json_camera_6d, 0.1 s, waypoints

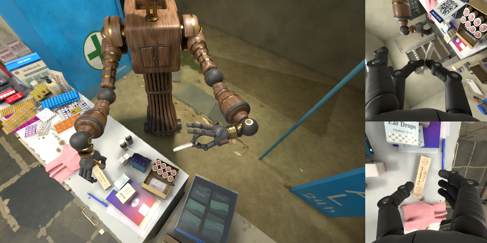R -428 255 820, -6 76 65, -44 57 -69, 52, tips 0 -36 145, 23 34 146, 0 34 146, -23 34 146. L 53 92 705, -95 30 9, 30 80 52, 2, tips 0 9 144, 23 -82 144, 0 -10 145, -23 -82 144. Camera 978, 5 -52 -85
{"right": {"position": [-0.428, 0.255, 0.820], "rotation": [0.895, 0.328, -0.303, -0.443, 0.567, -0.694], "gripper": 0.052, "thumb": [0.000, -0.036, 0.145], "index": [0.023, 0.034, 0.146], "middle": [0.000, 0.034, 0.146], "ring": [-0.023, 0.034, 0.146]}, "left": {"position": [0.053, 0.092, 0.705], "rotation": [-0.083, -0.522, 0.849, 0.298, 0.800, 0.521], "gripper": 0.002, "thumb": [0.000, 0.009, 0.144], "index": [0.023, -0.082, 0.144], "middle": [0.000, -0.010, 0.145], "ring": [-0.023, -0.082, 0.144]}}

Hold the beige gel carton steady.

{"right": {"position": [-0.430, 0.262, 0.824], "rotation": [0.818, 0.421, -0.392, -0.572, 0.530, -0.626], "gripper": 0.052, "thumb": [0.000, -0.036, 0.145], "index": [0.023, 0.034, 0.146], "middle": [0.000, 0.034, 0.147], "ring": [-0.023, 0.034, 0.146]}, "left": {"position": [0.052, 0.093, 0.705], "rotation": [-0.081, -0.522, 0.849, 0.300, 0.799, 0.521], "gripper": 0.000, "thumb": [0.000, -0.001, 0.139], "index": [0.023, -0.082, 0.144], "middle": [0.000, 0.004, 0.139], "ring": [-0.023, -0.082, 0.144]}}
